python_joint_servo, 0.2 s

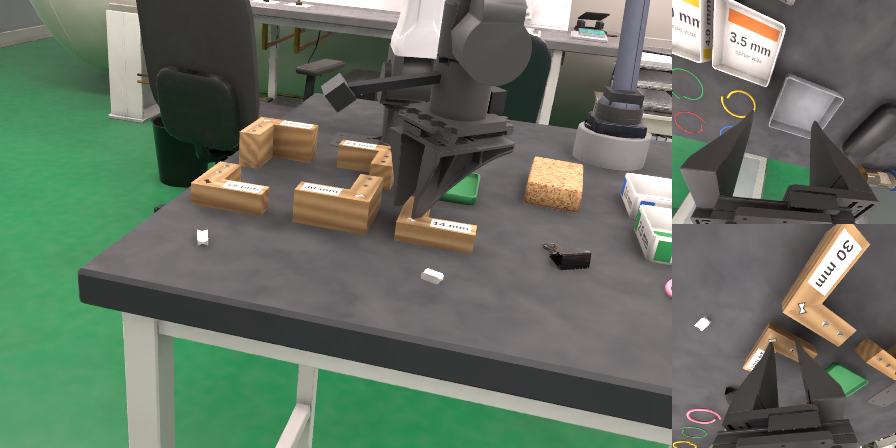R joints 12 7 117 59 90 -118, 358 -279 34, -5 -1 -100, -77 -63 5, 28. L joints 0 23 80 76 89 3, 395 294 109, 2 -1 -100, -5 100 -1, 75. Camera 1014 -281 287, -91 -10 -40, -14 99 8
right.servo_j([0.201, 0.121, 2.046, 1.026, 1.574, -2.053])
right.gripper.move(0.028)
left.servo_j([0.003, 0.396, 1.393, 1.334, 1.557, 0.056])
left.gripper.move(0.075)

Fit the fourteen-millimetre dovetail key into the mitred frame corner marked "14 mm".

right.servo_j([0.209, 0.069, 1.993, 1.127, 1.574, -2.047])
right.gripper.move(0.040)
